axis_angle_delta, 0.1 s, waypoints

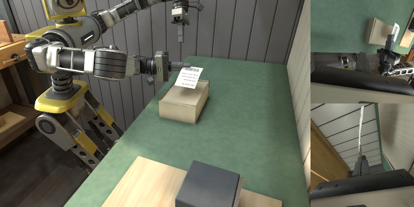R 526 -43 149, 100 4 2, 2 9 -100, 0. L 484 133 201, 7 -45 -89, -22 -88 42, 0. Base. Camera 581 -878 492, -19 83 -52, 98 20 -4

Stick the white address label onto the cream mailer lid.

right position: -0.9 0.9 -0.5; rotation: -0.05 -0.03 1.00 1.2; gripper: 0.0
left position: 0.0 0.0 0.0; rotation: 0.07 0.01 -1.00 0.8
base: 0.0 0.0 0.0
